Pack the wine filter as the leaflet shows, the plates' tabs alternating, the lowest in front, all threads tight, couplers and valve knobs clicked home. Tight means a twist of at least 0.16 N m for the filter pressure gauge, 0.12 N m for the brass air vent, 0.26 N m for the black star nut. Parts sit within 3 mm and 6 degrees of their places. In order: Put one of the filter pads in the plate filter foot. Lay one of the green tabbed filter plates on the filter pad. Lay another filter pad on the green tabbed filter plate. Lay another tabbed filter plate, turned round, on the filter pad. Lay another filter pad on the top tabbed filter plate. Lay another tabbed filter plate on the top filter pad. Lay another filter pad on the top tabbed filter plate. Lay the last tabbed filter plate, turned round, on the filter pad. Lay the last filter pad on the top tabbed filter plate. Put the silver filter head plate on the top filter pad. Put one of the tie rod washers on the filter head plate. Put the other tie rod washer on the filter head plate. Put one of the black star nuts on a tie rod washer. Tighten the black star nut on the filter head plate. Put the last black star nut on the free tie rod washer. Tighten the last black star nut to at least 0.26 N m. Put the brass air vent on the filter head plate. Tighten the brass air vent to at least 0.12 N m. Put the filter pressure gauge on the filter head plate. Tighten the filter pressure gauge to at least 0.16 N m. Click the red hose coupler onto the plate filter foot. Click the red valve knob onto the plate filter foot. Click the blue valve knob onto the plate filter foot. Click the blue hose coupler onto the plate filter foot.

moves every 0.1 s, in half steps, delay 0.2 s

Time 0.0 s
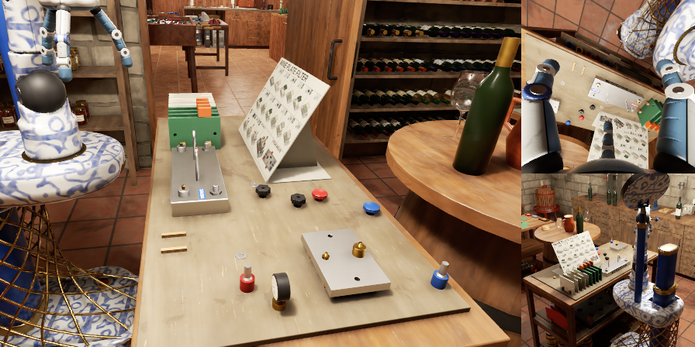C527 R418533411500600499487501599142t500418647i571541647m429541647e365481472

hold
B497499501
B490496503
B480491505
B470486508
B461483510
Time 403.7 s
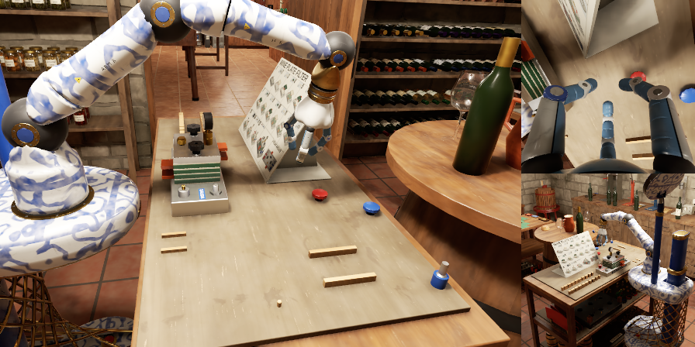C527 R529587444487597522573524436038t500473647i523513646m476513647e457515425

R520554510479496485500
R506542505
R500524503
hold
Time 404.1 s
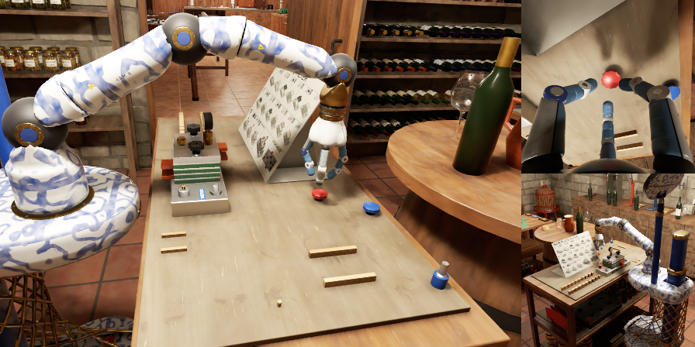C527 R540601443498600501574502433038t500473647i523513646m476513647e461524433

hold
hold
hold
hold
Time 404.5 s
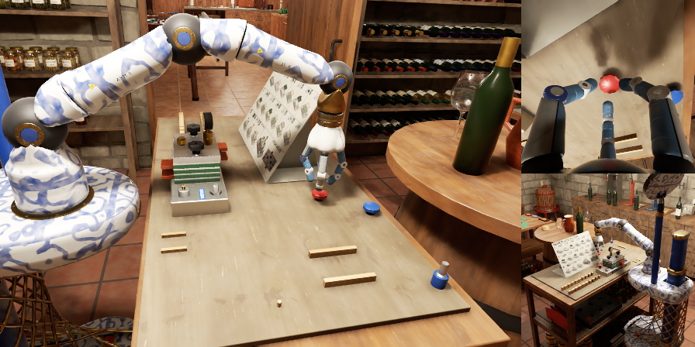C527 R540604443500600500574500433038t500473647i523513646m476513647e461524434

Rt500495500i504503501m496503500
Rt500491500i508505501m492505500
Ri507504500
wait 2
Ri501501500
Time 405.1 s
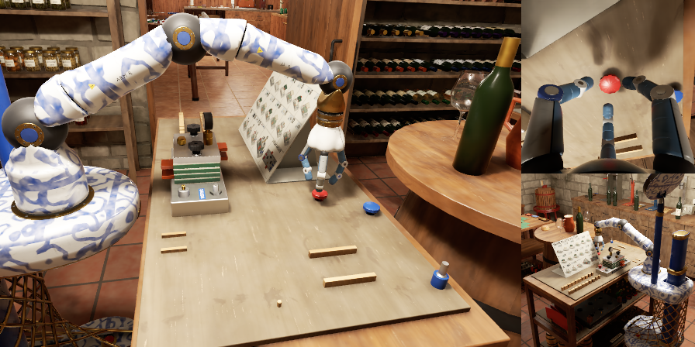C527 R540604443500600500575500433052t500466647i529517647m471517647e461524434

hold
hold
R503516498
R505534494
R504540495
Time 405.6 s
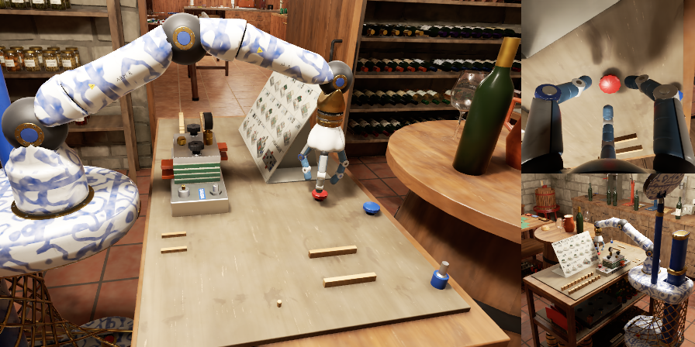C527 R540604443500600500575500433056t500464647i531518647m468518647e461524434

R500532497
R500518500
hold
hold
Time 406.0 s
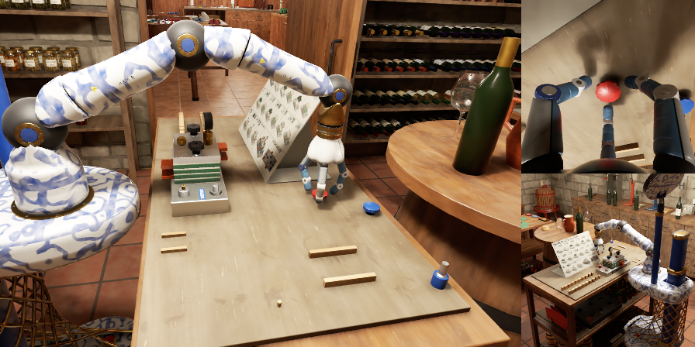C527 R540612443500600500575500433056t500464647i531518647m468518647e463527434

hold
Rt500506500i496497500m505497500
hold
Rt500506500i496497500m505497500
Rt500506500i495497500m505497500
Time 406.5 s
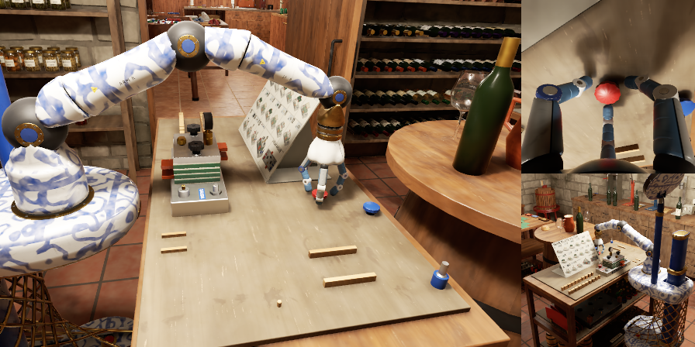C527 R541612443500600500575500433051t500467647i529517647m470517647e463528434

Rt500506500i495498500m505497500
Rt500506500i495498500m505497500
Rt500501500i495497500m503499500
Rt500502499i498499499m503498499
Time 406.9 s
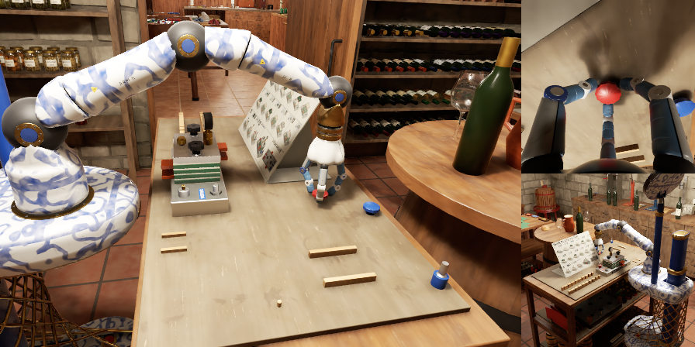C527 R541612443500600500575500433038t500474647i524514647m476514647e463528434

Rt500506497i494496497m508495496
Rt500511496i489494495m513492494
R500492500t500509497i490494496m511494495
R499478498m510494496
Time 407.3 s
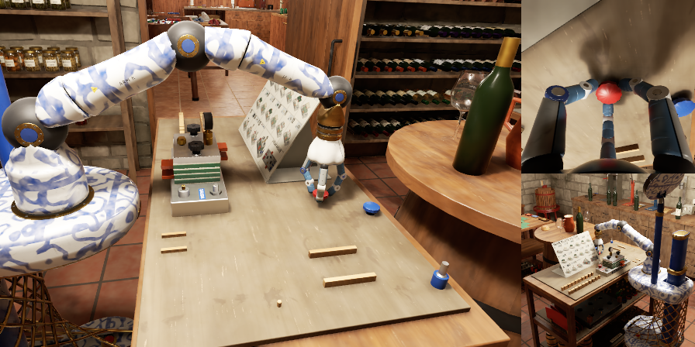C527 R541612443500600500575500433035t500475647i523513646m477513647e463528434

R494466495500504500500
R483460487500510500500
R469450481500512500500
R453432477500512500500
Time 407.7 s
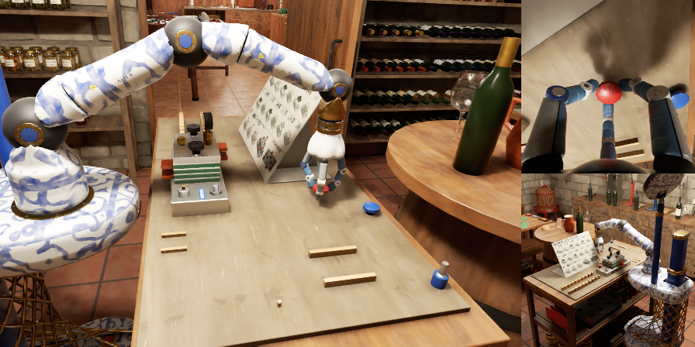C527 R540607442500600500573500432035t500476647i523513646m478513647e462526434

R436416478498510501500
R421406484498508501500t500510496i488493495m512492495
R411404494498506501500t500511496i486493494m513492494
R405408503500506503500i486492494m514491494
